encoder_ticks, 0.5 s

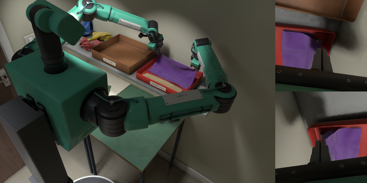R joints 92 42 -90 79 -100 71 -50, 776 -279 1267, 39 7 -92, -92 3 -39, 2. L joints 112 5 -126 66 -73 53 -32, 782 2 1264, 39 -6 -92, 92 3 39, 2. Torso joints 873. Base. Camera -263 -590 1960, 61 44 -66, 60 -80 3
3099,2522,1029,2949,907,2861,1482,2,3321,2104,610,2804,1220,2654,1682,2,873,0,0,2048

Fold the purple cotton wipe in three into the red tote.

3090,2545,1018,2996,876,2829,1515,0,3325,2109,594,2844,1178,2618,1736,0,873,0,0,2048
